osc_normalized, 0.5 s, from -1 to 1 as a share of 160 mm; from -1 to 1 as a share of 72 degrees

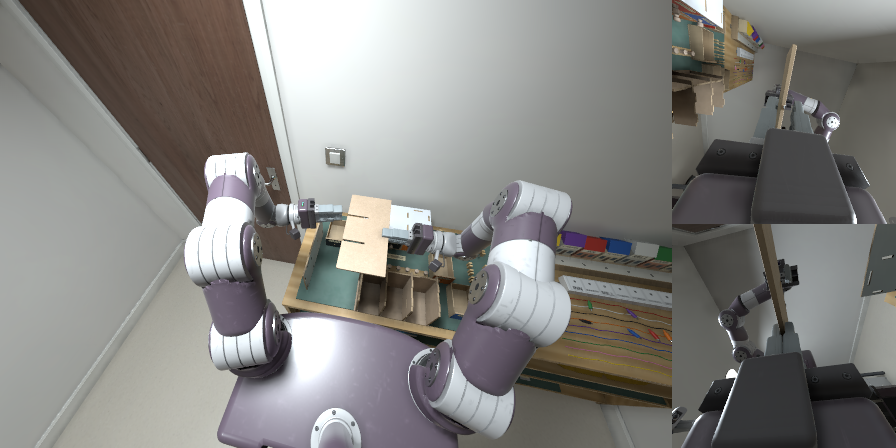R 405 -55 410, -1 100 0, 0 0 -100, 5. L 458 98 410, 26 -97 0, 1 0 100, 24. Base. Camera 16 15 965, 58 12 -81, 20 -98 0

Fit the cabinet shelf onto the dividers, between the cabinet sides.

[0.008, -0.024, -0.004, 0.000, 0.000, 0.000, 1.00, 0.008, -0.023, -0.002, 0.000, 0.000, 0.000, 0.50, -0.092, 0.177, 0.000]
